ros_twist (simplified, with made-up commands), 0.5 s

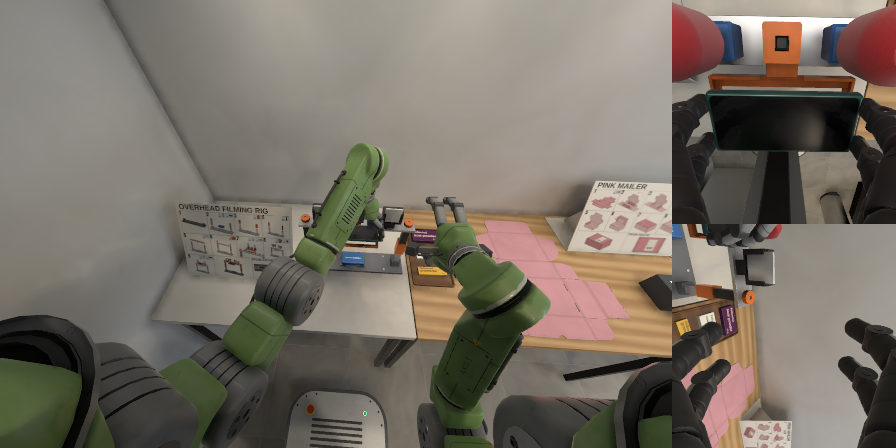R 460 -196 1251, 87 -1 -50, 50 3 87, 100, tips 19 -58 146, 18 58 147, -18 57 147, -18 -58 147. L 556 -33 1095, 2 1 -100, -1 -100 -1, 119, tips 18 67 147, 18 -67 147, -18 -67 147, -18 67 147. Base. Camera 110 3 1668, 63 4 -77, 7 -100 0

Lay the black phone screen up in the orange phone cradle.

right_twist: {linear: {x: -0.001, y: 0.001, z: 0.000}, angular: {x: 0.00, y: 0.00, z: 0.00}}
right_gripper: {position: 0.100}
right_thumb: {thumb_x: 0.000, thumb_y: 0.000, thumb_z: 0.000}
right_index: {index_x: 0.000, index_y: 0.000, index_z: 0.000}
right_middle: {middle_x: 0.000, middle_y: 0.000, middle_z: 0.000}
right_ring: {ring_x: 0.000, ring_y: 0.000, ring_z: 0.000}
left_twist: {linear: {x: 0.000, y: 0.002, z: 0.000}, angular: {x: 0.00, y: 0.00, z: -0.01}}
left_gripper: {position: 0.104}
left_thumb: {thumb_x: 0.000, thumb_y: 0.000, thumb_z: 0.000}
left_index: {index_x: 0.000, index_y: 0.000, index_z: 0.000}
left_middle: {middle_x: 0.000, middle_y: 0.000, middle_z: 0.000}
left_ring: {ring_x: 0.000, ring_y: 0.000, ring_z: 0.000}
cmd_vel: {linear: {x: 0.000, y: 0.000}, angular: {z: 0.000}}
